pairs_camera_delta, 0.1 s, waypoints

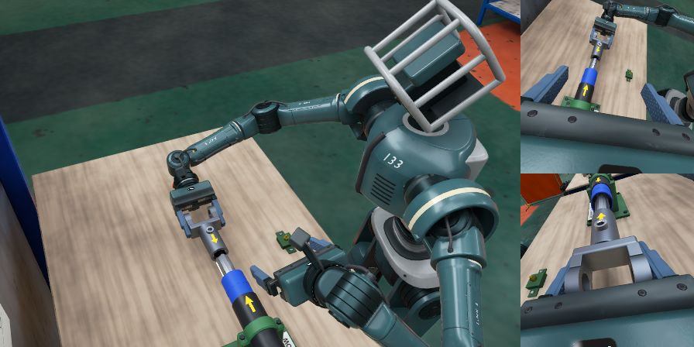R -143 138 1238, 41 79 -45, -90 28 -33, 83. L 46 149 842, -39 -11 91, 87 -36 33, 110. Base. Camera 1021, 2 -75 -66

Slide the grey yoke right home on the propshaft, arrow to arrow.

R: position x=+5 y=+2 z=-8 rotation rx=-0.4 ry=+0.1 rz=-0.1 grip=-10 | L: position x=+1 y=+0 z=+0 | base forward=+0 left=+0 turn_left=+0.0
